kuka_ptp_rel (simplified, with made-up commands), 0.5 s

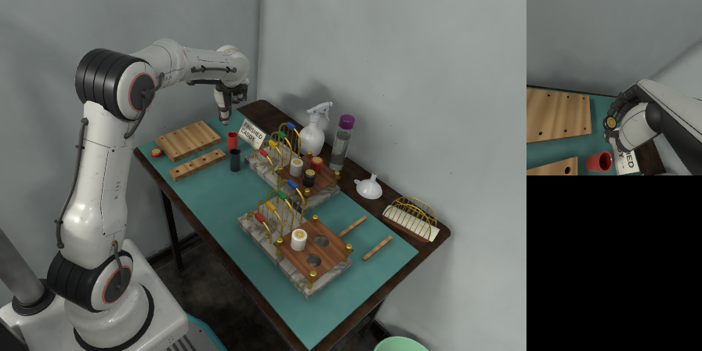R joints -24 23 91 22 40 -61, 646 362 121, 3 2 -100, 59 80 4, 28, tips 22 42 176, 34 93 178, 9 90 177, -14 61 80, -31 59 73. Torso joints 362. Base. Camera 44 -465 808, 51 52 -69, 75 -66 5

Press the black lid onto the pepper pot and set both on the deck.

PTP_REL {A1 7.82, A2 -14.02, A3 15.71, A4 3.19, A5 0.51, A6 -5.61}
GRIP(13.0)
